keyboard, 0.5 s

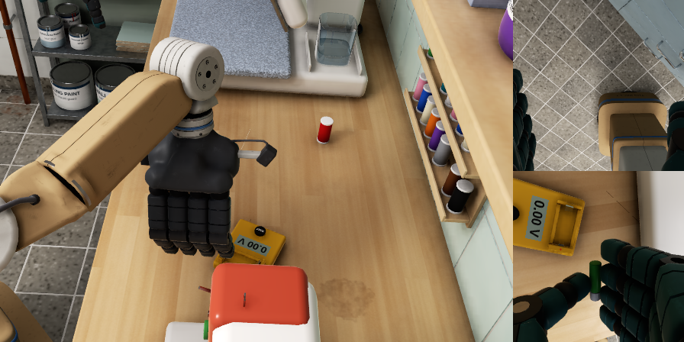R -33 676 539, 9 96 -26, -16 -24 -96, 9, tips 0 -22 180, 43 13 183, 14 13 183, -14 13 183, -43 13 183. L -395 722 1296, 0 100 0, 70 0 -71, 156, tips 0 97 180, 43 -93 183, 14 -93 183, -14 -93 183, -43 -93 183. Camera 782, 5 70 71, 100 -8 0

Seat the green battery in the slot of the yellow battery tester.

R> d20 r1 s3 k1 e14 l1 x9
